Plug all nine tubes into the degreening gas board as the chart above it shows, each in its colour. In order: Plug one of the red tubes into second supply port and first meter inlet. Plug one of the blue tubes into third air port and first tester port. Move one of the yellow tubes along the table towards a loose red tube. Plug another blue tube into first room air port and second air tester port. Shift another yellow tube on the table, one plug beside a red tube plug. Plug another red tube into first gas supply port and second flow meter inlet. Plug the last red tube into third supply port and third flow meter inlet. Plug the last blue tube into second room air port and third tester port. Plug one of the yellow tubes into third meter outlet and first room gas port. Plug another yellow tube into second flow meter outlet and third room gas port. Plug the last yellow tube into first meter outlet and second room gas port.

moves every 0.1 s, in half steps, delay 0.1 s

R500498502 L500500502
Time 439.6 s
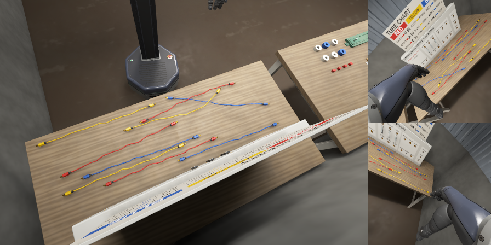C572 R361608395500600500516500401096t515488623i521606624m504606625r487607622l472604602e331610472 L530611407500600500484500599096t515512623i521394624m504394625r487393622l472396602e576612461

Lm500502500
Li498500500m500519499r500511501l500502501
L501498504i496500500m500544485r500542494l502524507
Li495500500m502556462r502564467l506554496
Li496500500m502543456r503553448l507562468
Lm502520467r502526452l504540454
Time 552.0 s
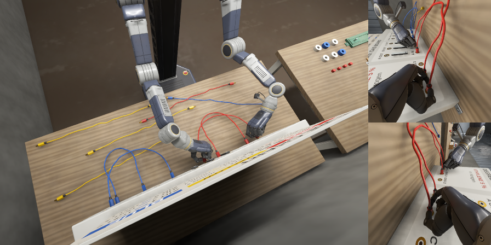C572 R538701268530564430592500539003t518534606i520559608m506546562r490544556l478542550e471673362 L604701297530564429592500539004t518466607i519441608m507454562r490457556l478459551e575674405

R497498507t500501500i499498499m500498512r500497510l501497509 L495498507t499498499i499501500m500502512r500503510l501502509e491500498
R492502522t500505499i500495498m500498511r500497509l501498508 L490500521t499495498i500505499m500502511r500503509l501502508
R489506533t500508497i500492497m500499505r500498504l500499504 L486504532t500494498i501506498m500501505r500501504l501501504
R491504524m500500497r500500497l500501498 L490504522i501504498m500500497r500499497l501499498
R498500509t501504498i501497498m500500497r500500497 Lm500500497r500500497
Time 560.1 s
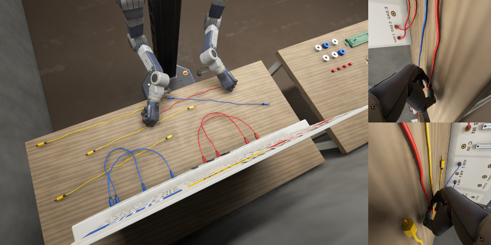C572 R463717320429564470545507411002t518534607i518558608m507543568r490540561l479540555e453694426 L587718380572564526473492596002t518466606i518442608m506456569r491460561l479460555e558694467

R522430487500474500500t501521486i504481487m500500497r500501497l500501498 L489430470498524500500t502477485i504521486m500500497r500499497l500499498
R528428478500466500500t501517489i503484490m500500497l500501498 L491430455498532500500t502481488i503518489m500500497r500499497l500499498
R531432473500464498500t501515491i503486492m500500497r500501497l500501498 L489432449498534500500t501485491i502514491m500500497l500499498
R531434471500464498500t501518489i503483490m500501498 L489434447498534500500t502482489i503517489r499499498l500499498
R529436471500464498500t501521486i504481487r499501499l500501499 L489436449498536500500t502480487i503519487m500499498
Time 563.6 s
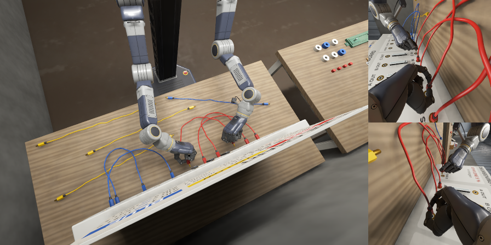C572 R519701267530564429592500539003t517534607i518558609m507546561r490543555l478542550e466676364 L574702290530565430592500539001t516465606i524442609m506455562r490456555l478458550e563678406

R509496492 L509492494
R509498494 L509492494
R504498499 L505496497t505488494m500500501
R500498502
hold
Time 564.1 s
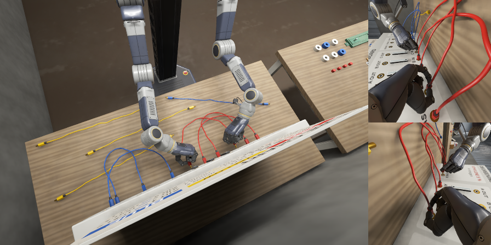C572 R521702265529564429592500539003t517534607i518558609m507546562r490543555l478542550e466674363 L576701289530565430592500539001t516465606i524442609m506455562r490456556l478458550e563676405

hold
hold
L498498500500484500500t504487493i498514491e482504502
R499498504 L496498501500472500500
L494496501500480500500t504486492i499515490
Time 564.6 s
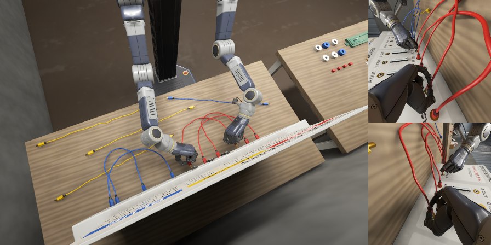C572 R521702265529564429592500539003t517534607i518558609m507546562r490543555l478542550e466674363 L576701288533565432590500544002t518465606i522442609m506455563r490456556l478458550e562677405

R498498502 Lt502486492i503512493
hold
R502498502
Li498513492
hold
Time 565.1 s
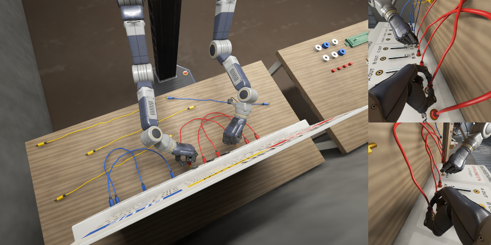C572 R520702265530564429592500539003t517534607i518558609m507546562r490543555l478542550e466674363 L576701288539565435586500552002t519466606i525443608m506455563r490456556l478458550e560678406

hold
Li503512493
hold
hold
R501496504 Li498513491
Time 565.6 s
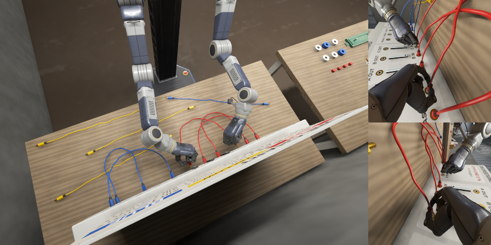C572 R520701265530564429592500539003t517534607i518558609m507546562r490543555l478542550e466674363 L576701288539565435586500551002t520466606i523442608m506455563r490456556l478458550e560678406

hold
hold
Li502512493
hold
hold
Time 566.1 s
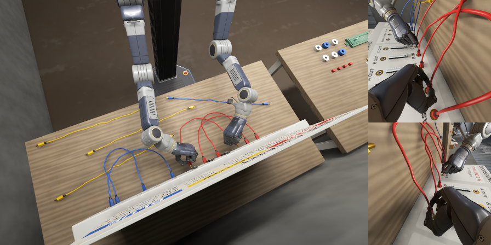C572 R521701265530564429592500539003t517534607i518558609m507546562r490543555l478542550e466674363 L576701288539565435586500551003t521466607i518442608m506455563r490456556l478458550e560678406

R500500500 L493500495
L488502490
R501498496 L490502492
R503498495 L499498494
R504498497 L503498495
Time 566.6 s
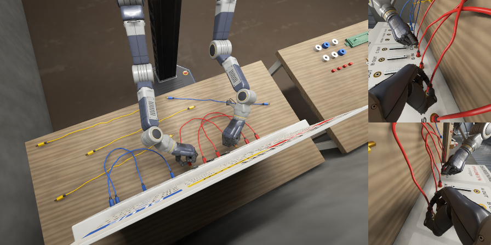C572 R521702264530564429592500539003t517534607i518558609m507546562r490543555l478542550e466674362 L574701286539565435586500552003t521466607i518442608m506455563r490456556l478458550e559677405

R502498498 L505498497498500500500
R502496498 L506496501
R502496498 L509494502498500498500t500484491i503513492
R500494498 L511494504t500482489i503516490
R500494498t503515491i503485490m500499501 L513494503498498498500t500479487i504518488
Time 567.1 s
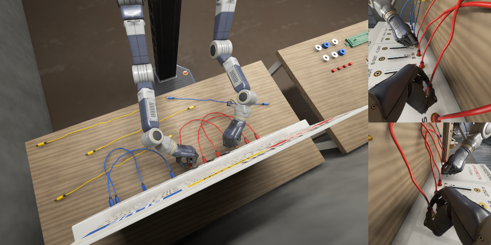C572 R521702263530564429592500539003t517534607i518558609m507546562r490543555l478542550e467672361 L575701286539564434586500551003t521466607i518442608m506455563r490456556l478458550e560676404

R501494496t503518489i504483488 L513496501t501477485i505521485
R501494496t503520488i504480486 L512496499498500500500t501475483i505523483
R501494494t503523485i505478484 L511496496t502473481i506525480
R502496491t504525483i506477482 L513498495
R502496489t504527480i506475479 L515496495
